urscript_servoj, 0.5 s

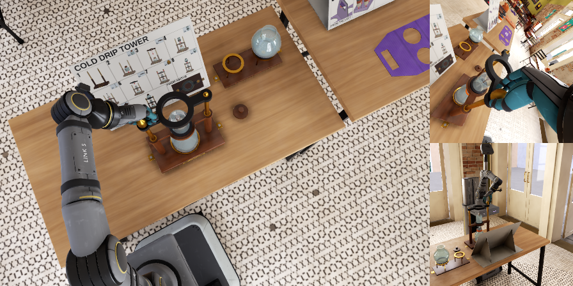R joints 6 18 -6 83 -35 83 98, 461 -186 378, 0 0 -100, -25 -97 0, 25, tips 13 23 105, 18 59 105, 3 61 105. Torso joints 572. Base. Camera 134 -228 1210, 21 -12 -97, -48 -88 0
servoj([0.1123, 0.3108, -0.1018, 1.4549, -0.6176, 1.4419, 1.7153])
rq_move(177)
set_thumb([0.013, 0.023, 0.105])
set_index([0.018, 0.059, 0.105])
set_middle([0.003, 0.061, 0.105])
set_torso([0.572])
set_base([0.000, 0.000, 0.0000])

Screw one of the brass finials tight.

servoj([0.2466, -0.0279, -0.1287, 1.8663, -0.3275, 0.7202, 0.5440])
rq_move(142)
set_thumb([0.012, 0.015, 0.104])
set_index([0.018, 0.063, 0.106])
set_middle([0.004, 0.064, 0.105])
